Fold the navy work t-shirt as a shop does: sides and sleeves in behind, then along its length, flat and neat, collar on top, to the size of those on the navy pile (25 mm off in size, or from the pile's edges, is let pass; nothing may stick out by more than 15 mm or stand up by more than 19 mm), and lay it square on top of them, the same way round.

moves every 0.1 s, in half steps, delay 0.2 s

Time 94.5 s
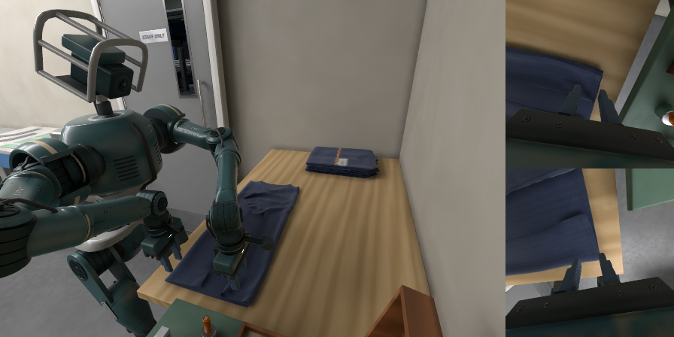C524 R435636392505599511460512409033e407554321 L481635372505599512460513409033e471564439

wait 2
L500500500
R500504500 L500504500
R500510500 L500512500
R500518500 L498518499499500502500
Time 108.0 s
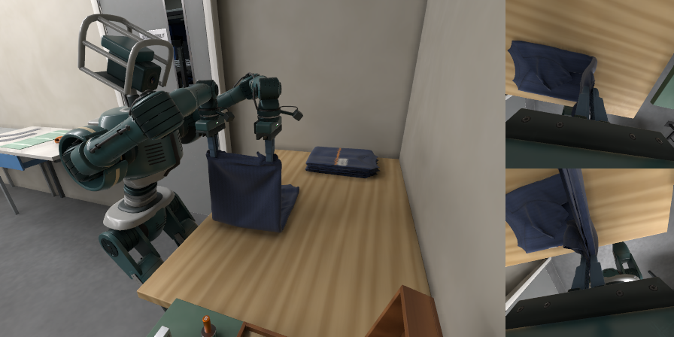C524 R463581461500600501460501408005e447529388 L508580442500600500460500408004e500532516

R485500468 L485500468 B500518500
R484498467 L485500465 B500518500
R485498468 L487500467 B500518501
R487500467 L487500467 B500518501
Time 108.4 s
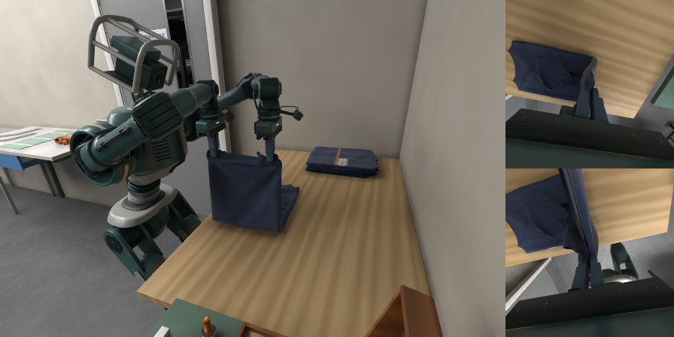C524 R463581461500600501460501408005e447529388 L509580442500600500460500408004e502531516

R487500467 L485500468 B500518500
R485500465 L485500465 B500518500
R484500467 L485500465 B500518500
R485500468 L487500467 B500518500
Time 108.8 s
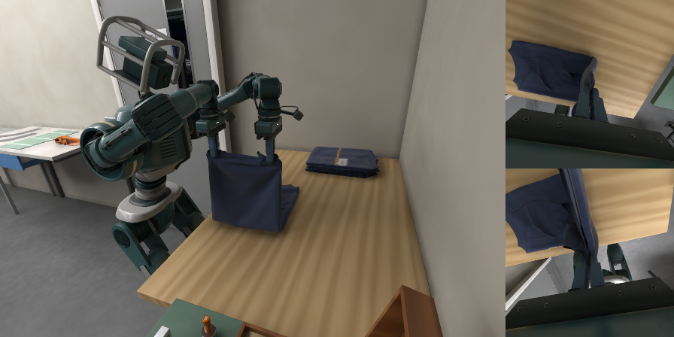C524 R463581461500600501460501408005e446530388 L509580442500600500460500408004e503532517

R487500469 L487500469 B500517500
R485500468 L487498469 B500517501
R485500468 L485498468 B500517501
R487500469 L487500469 B500517500
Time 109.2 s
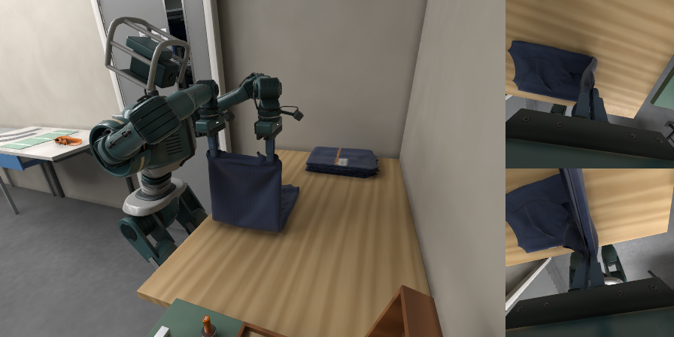C524 R463581462500600501460501408005e444532389 L509580442500600500460500408004e504532517

R487500469 L489500470 B500517500
R487500469 L487500469 B500516500
R486500471 L487500469 B500516500
R488500472 L489500470 B500515500
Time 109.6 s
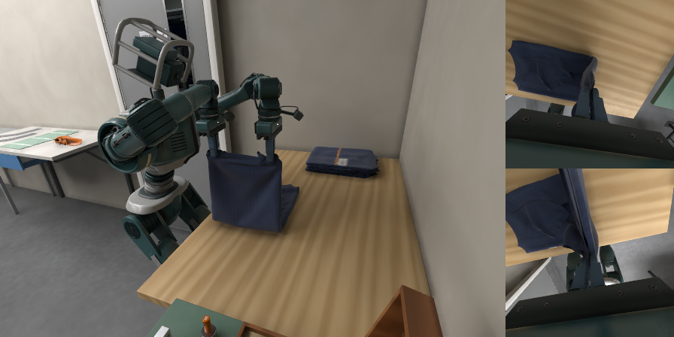C524 R463581462500600501461501408005e442534390 L509580442500600500461500408004e504532517

R489500473 L489500473 B500515500
R489500473 L489500473 B500514500
R488500475 L489500473 B500514500
R490500476 L488500475 B500513501
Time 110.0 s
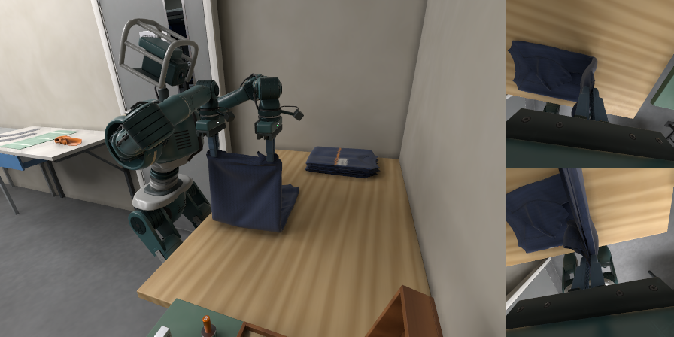C524 R463581462500600501461501408005e439535391 L509580442499600500461500408004e503533516

R490500476 L489500478 B500513501
R491500477 L493500478 B500512500
R492500480 L493500478 B500512500
R491500482 L492500480 B500511500
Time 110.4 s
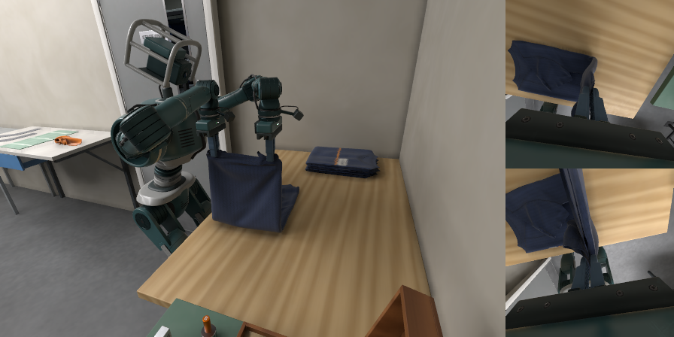C524 R463581462500600501461501408005e436537392 L509580442499600500461500408004e502534516

R491500482e478498492 L491498482 B500510500
R492500483 L492500483 B500509500
R492498483 L492500483 B500509500
R493500485 L496500485 B500508500
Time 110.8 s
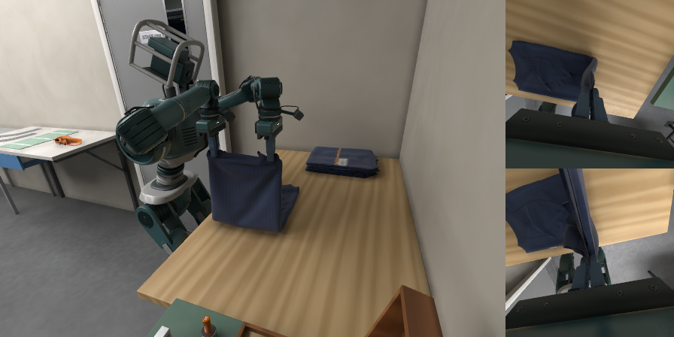C524 R463581462500600501461501408005e433538393 L509580442499600500461500408004e500535516

R494500488 L496500488 B500507500
R495500489 L495500489 B500506500
R495500489 L495500489 B500506500
R497500491 L497500491 B500505500
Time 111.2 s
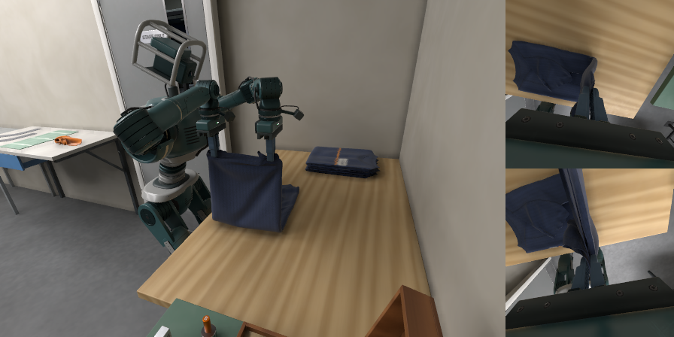C524 R463581462500600501461501408005e432539394 L509580442499600500461500408004e499536516

R497500493 L497500493 B500504500
R497500493 L497500493 B500503500
hold
L499498497 B500501500
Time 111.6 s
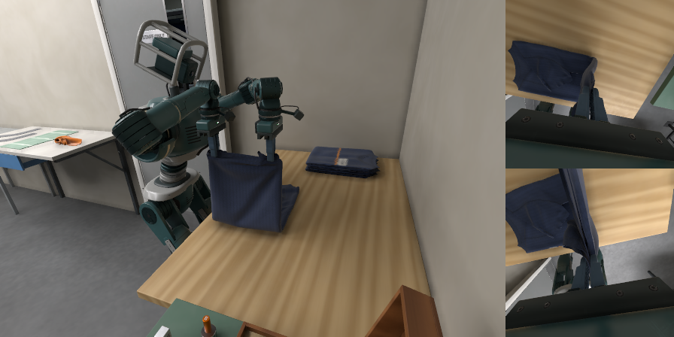C524 R463581462500600501461501408005e430540395 L509580442499600500461500408004e498536516

R498500499
hold
L500500500
hold
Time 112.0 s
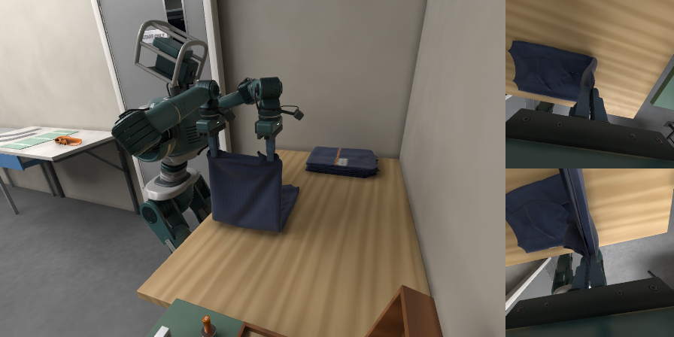C524 R463581462500600501461501408005e430540395 L509580442499600500461500408004e497536515

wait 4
R503504507 L503504507
R504508515 L507508515497500501500
R508512520499500502500 L508512520
R510514521 L508512520496500502500
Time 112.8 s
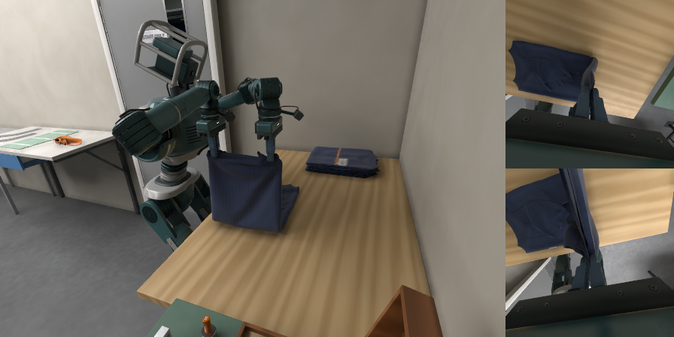C524 R463582463500600501461501408005e432539396 L509581443500600500461499408004e500536518

R510514521497500501500 L509514523
R509514523 L510516524496500502500
R511514527 L509516526496500502500
R511516527 L511516527496500502500
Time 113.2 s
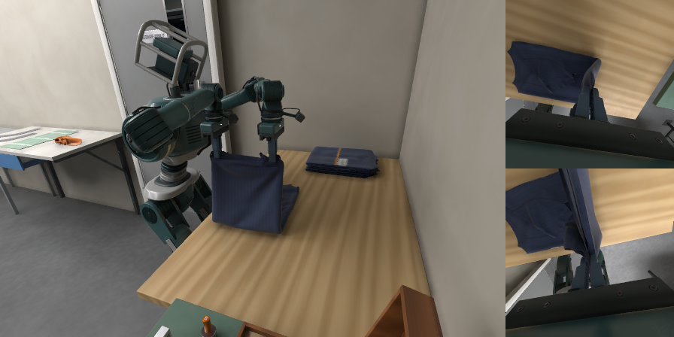C524 R465585468499600499461499408005e438539399 L511583448498600497461497408004e506536524

R511518527499500502500 L511518527496500502500
R511518530 L512518528496500502500
R513518533497500501500 L513520531496500502500
R512520532 L513520533496500502500
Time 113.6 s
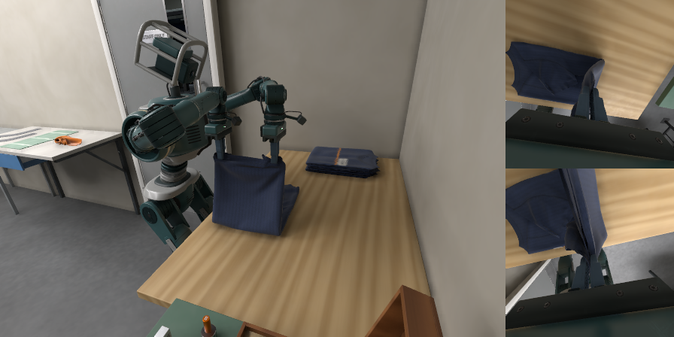C524 R468589474499600498461498408005e445538403 L514588455497600494461493408004e512537532

R512522532497500501500 L513522533496500502500
R513522533 L513522533496500502500
R515522535 L513524533495500504500
R515522535499500502500 L514524536493500503500
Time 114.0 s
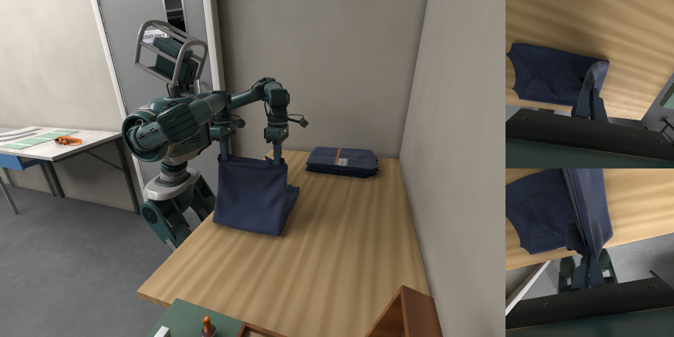C524 R471593481498600496461496408005e453539410 L517592462495599491461490409004e517539541

R514524536497500501500 L514524536493500503500
R516526537497500501500 L514526536496500502500
R514526536 L514528536496500502500
R514528536497500501500 L516528537493500503500
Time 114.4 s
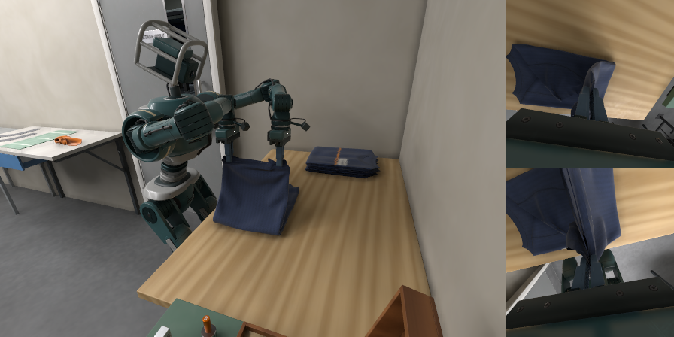C524 R474599489497600494461494408005e461540417 L520598469494599487461485409004e521542551

R514528539 L516528537493500503500
R514528539497500501500 L516528537493500503500
R514528536 L514530536
R514530536499500502500 L514532536495500504500
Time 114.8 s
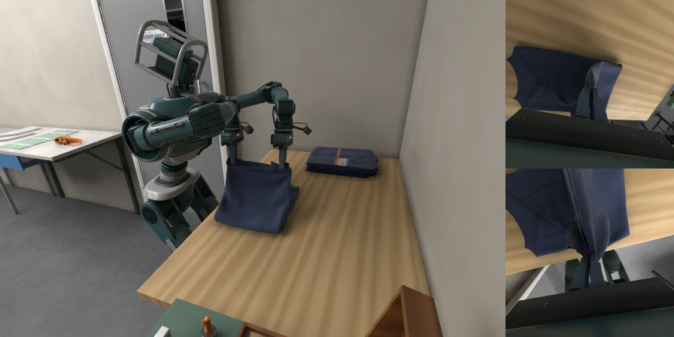C524 R477604496497600492461492408005e468542426 L522603476492598483461481410004e524546561

R514532536499500502500 L514532536493500503500
R516532537497500501500 L514530536493500503500
R514532536497500501500 L514532536493500503500
R512530535 L513532533493500503500
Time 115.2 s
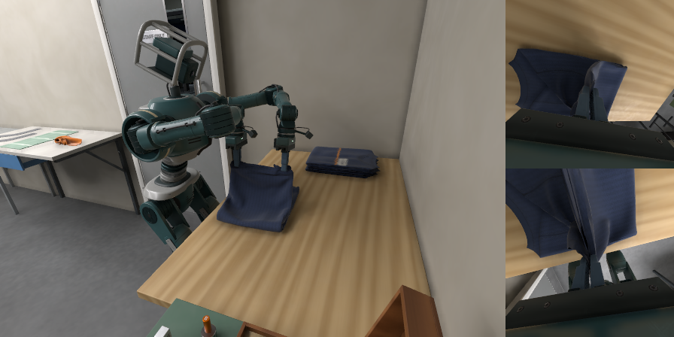C524 R480611504496599491461490409005e474545435 L525609484490597479461477411004e526550570

R513532533497502501500 L513534533495500504500
R513532533 L513532533496500502500
R513532533499500502500 L513532533494500501500
R513532531499500502500 L512532532493500503500
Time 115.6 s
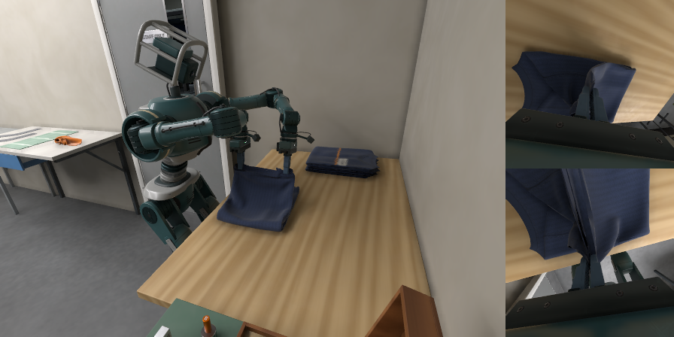C524 R483617511495599489460488409005e478549444 L528616491488596475462472412004e526555579

R513532531497500501500 L510534531493500503500
R511532530497500501500 L513532531494500501500
R511530530 L511530530496500502500
R511530530497500501500 L511530527496500502500
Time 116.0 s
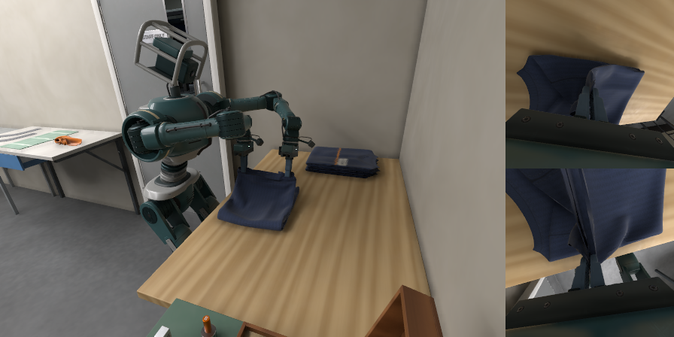C524 R486625518494599487460485409005e480553452 L531624498487595470462468413004e525560587

R510530528 L509530526495500504500
R511528527 L511530527493500503500
R510528524499500502500 L509528526
R509526523 L509526523496500502500e494508520
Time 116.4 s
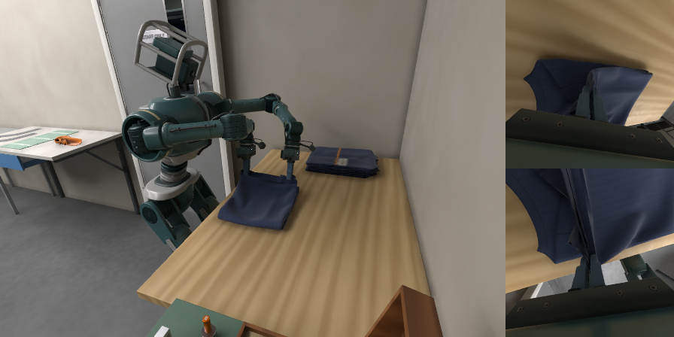C524 R488631524493599485460484410005e482557459 L533630504485593467463464415004e523564593

R509526523 L509526523496500502500
R509524523498500499500 L510526521494500501500
R508522520 L508524520
R506522519 L508522520497500501500
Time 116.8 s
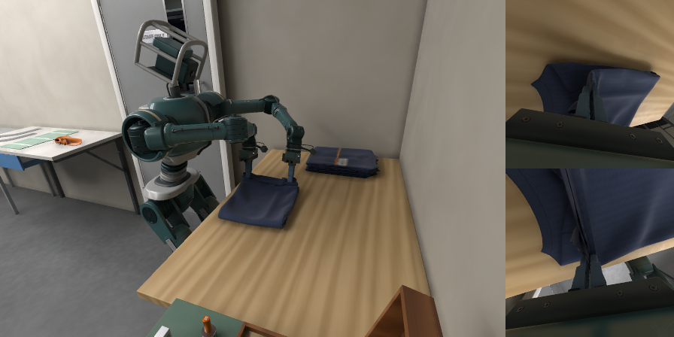C524 R490637529493598484460482410005e482561466 L535636508484592464463461416004e522566597

R508522517499500502500 L508520517496500502500
R506520516e498532520 L506520516
R506516516e496556509 L506518516
R504514515e494566505 L504516512497500501500
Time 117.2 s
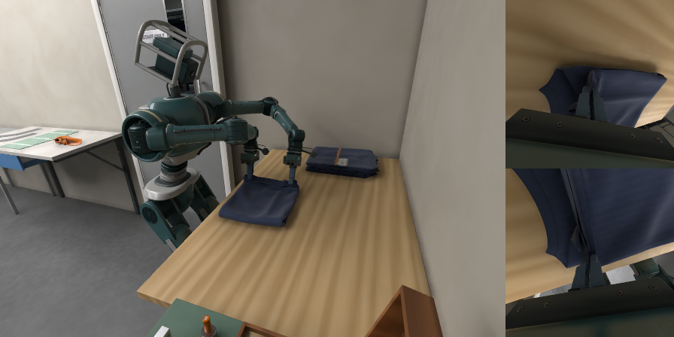C524 R491641532492598483461481410005e482565470 L537640512483591463463459417004e520568600

R504510508e496542502 L503510507
R503504502498500499500e498516503
Re499504502
L500500500
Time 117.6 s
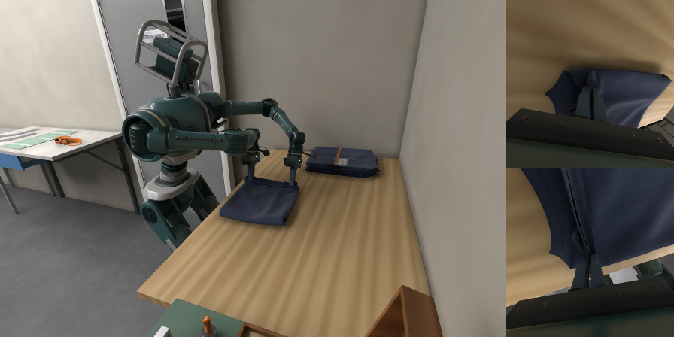C524 R492643534492598482461481410005e481574471 L537642513483591462463458417004e520570601

hold
hold
hold
R499500502503500499500 L501500503503500499510
R501502503504500498506 L502502504504500498507
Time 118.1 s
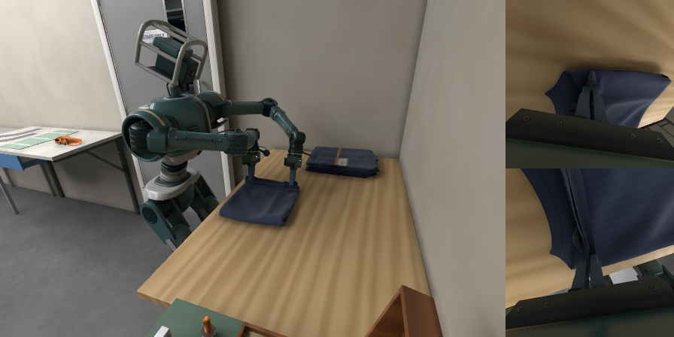C524 R492643534493598482461481410005e481574471 L537642514483591462463458417004e520569601

R502502504504500498500 L502502504504500498500
R503504507504500498510 L501504506504500498504
R503504507506500499500 L501504506507500497500
R502502504506500499506 L502502504507500497511
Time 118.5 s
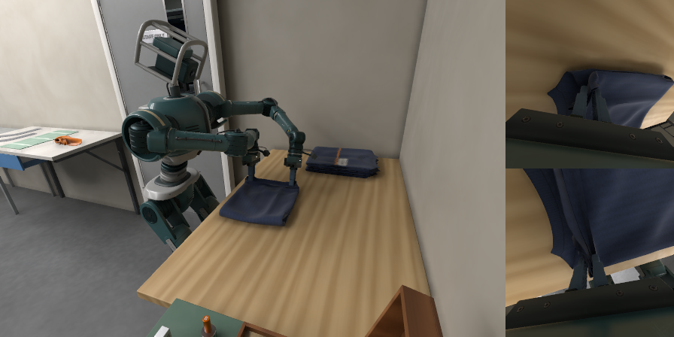C524 R492643534494599485460484410016e481574471 L538642514484592464463461416011e520569601

R502502504504500498500 L502502504506500499500
R503504507504500498500 L503502507504500498500
R505504511507500497500 L505504511508500496500
R507502515509500497500 L507504515509500497500
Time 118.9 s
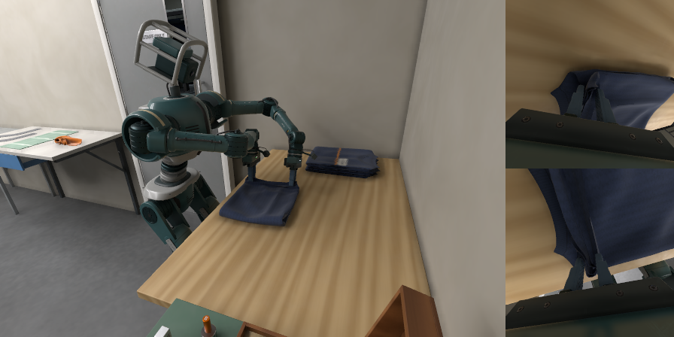C524 R493644536495599488460487409022e481575470 L538643516486594468462465414022e520568600

R508502517511500495500 L508502517509500497500
R508504520511500495500 L509502518508500496500
R506504519511500495500 L508504520509500494500
R508502517511500495500 L506504519511500495500
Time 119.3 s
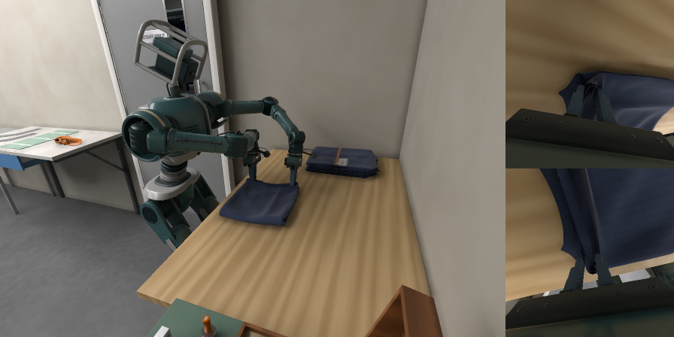C524 R494645540498600496460496408022e480576469 L540644519489596475461473412022e520567600

R508502517509500497500 L508504517509500497500
R509502518509500497500 L508502517509500497500
R508504520511500495500 L509504518511500495500
R509504518511500495500 L508502517511500495500
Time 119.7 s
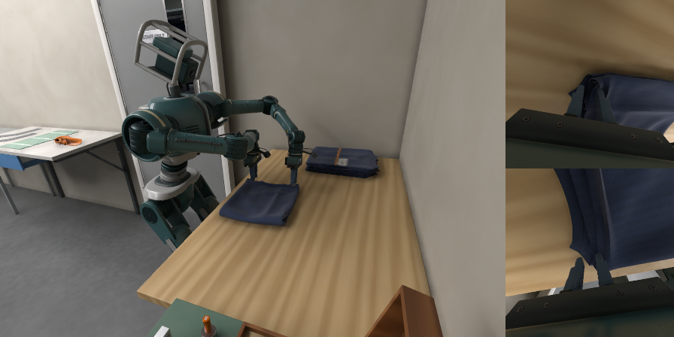C524 R496645543501600503460503408022e480577469 L541644523492598481461479410022e521566600

R508504517511500495500 L508504517509500497500
R509502518511500495500 L508504520508500496500
R506502519511500495500 L509504518508500496500
R508500517508500496503 L508498517509500497503
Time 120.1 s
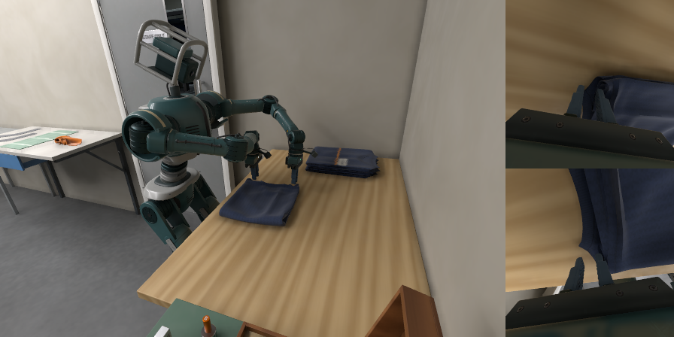C524 R497646547504599510460511409022e480579469 L543645527495599488460487409022e521565600

R504482508 L503482507507500497500
R501464496500500500500 L498464496504500498500
R498454489 L497454491504500498500
R499452487497500501505e504486491 L496452488504500498505e503472492
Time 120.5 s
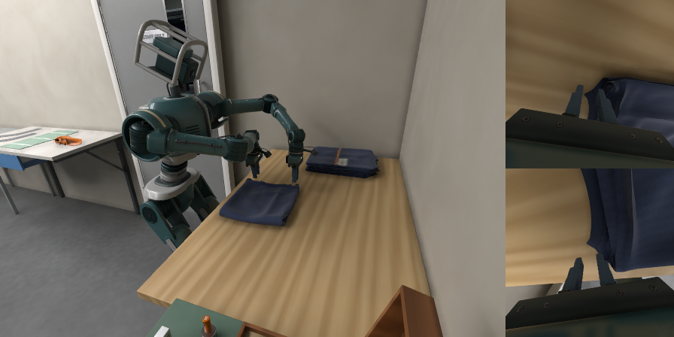C524 R498641548506599513461515409025e480577468 L544640528497600493460492409025e521563600

R499452487496500502500e506470492 L495452489
R497454486496500502500e506464492 L495454489503500499500
R493464478e504472481 L492466480
R488476468497500501504e500490471 L487476469503500499504
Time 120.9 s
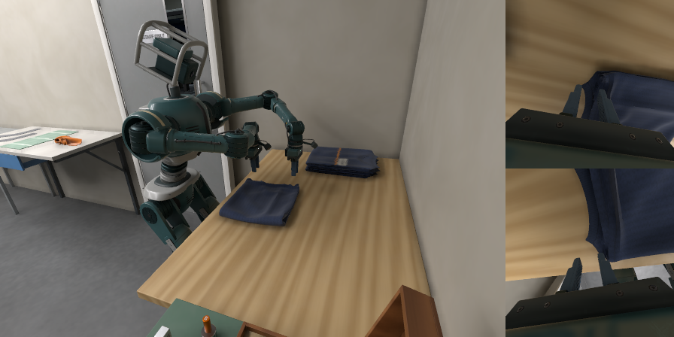C524 R498632546505599511461513409030e481571466 L543632526498600495460494408030e521558599

R486480454496500502500e499488458 L482480459
R482476449496500502503e498484450 L481476453500500500503
R479472442 L477474448500500500500
R477470435496500502504 L475470441503500499504
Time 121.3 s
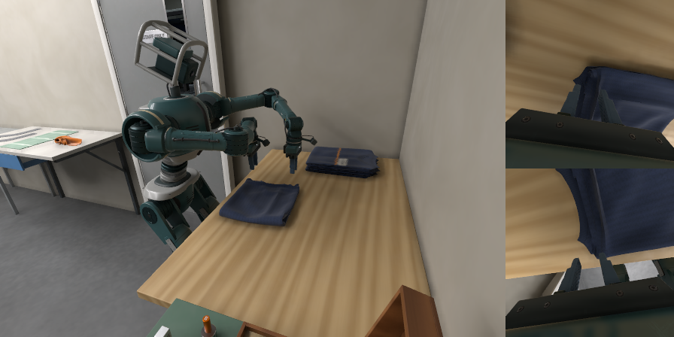C524 R495627537504599509460510409037e481568458 L539627518498600496460495408037e523556592

R474468429 L471468436
R473468426496500502503 L472466435501500498503
R473466423493500503500 L472466432
R473464423493500503504 L470466431503500499504
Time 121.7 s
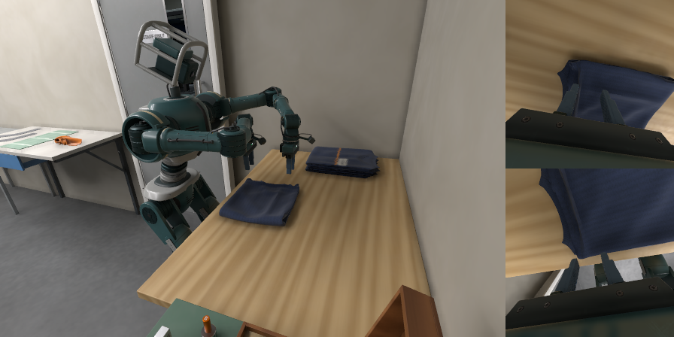C524 R490620523504600508460508409044e479564444 L534620506499600497460497408044e525553581

R473464423495500504500 L470466431
R472466425495500504500 L472464432501500498503e496478432
R474468429 L474468436e493476437
R476470433496500502505 L474470439
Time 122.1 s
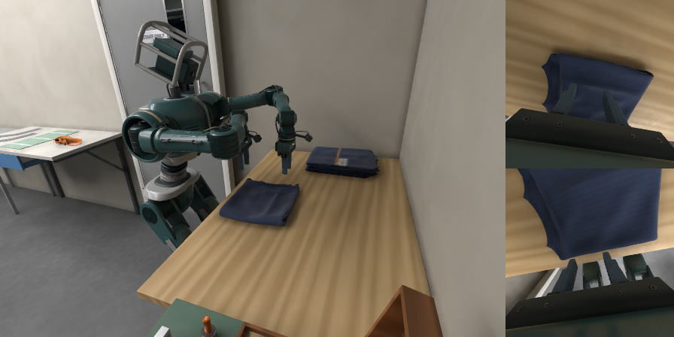C524 R484613507502600504460504408048e474560430 L527613491500600499460499408051e525549567

R477472438496500502500 L475472444502502501500
R480474445496500502500 L478474451502500501504
R484478453496500502500 L481478458501500498500
R486482461496500502500 L485482465
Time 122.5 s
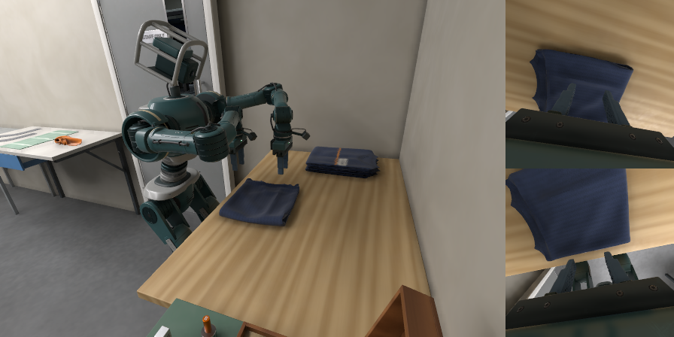C524 R479606492501600501460502408053e466556419 L522606478499600500460500408055e523546554

R491490477 L492490480
R498496492499500502503
L500500500
R501500503500500500500
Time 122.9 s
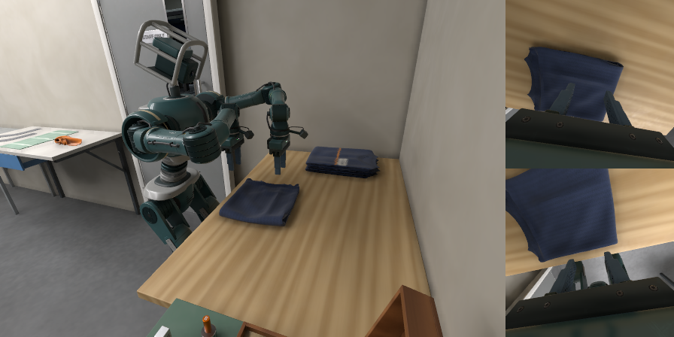C524 R477604488500600500460500408056e463555414 L520604475500600500460500408055e522544550

hold
hold
hold
L506500487494498501500
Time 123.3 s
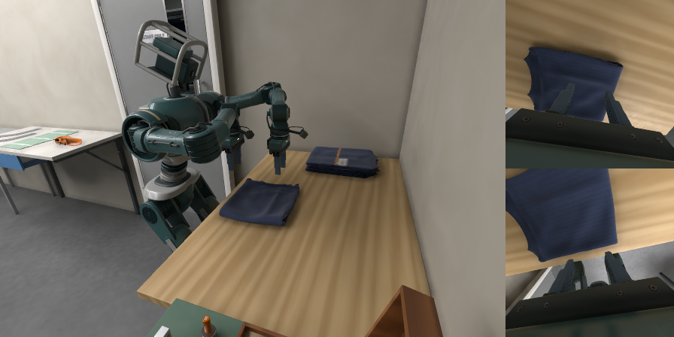C524 R477604488500600500460500408056e463555415 L520604475500600500460500408055e522544550

L511502474486498503500
L511502464479496502500
L511502459477496501500
L512500455476494503500
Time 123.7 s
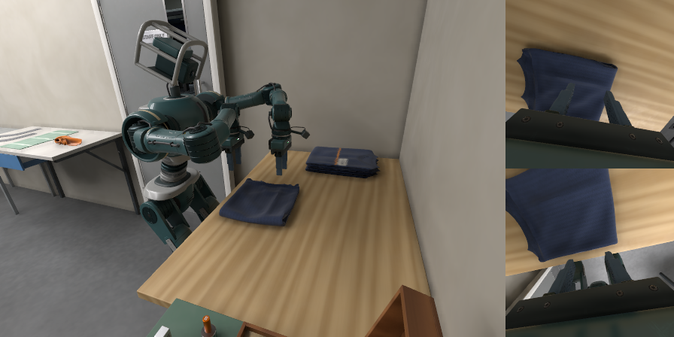C524 R477604488500600500460500408056e463555415 L522604470499600491461492408055e522546550

L513498449473494504500
L516494445470494501500
L520490443468492500500
L521486441467492502500
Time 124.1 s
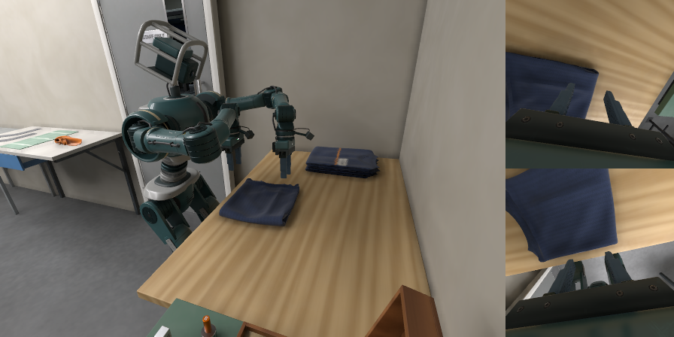C524 R477604488500600500460500408056e463555415 L525603458498595470466471411055e523550550

L524484441467492502500
L525480442466492501500
L527476443464490499500
L532472447464490499500
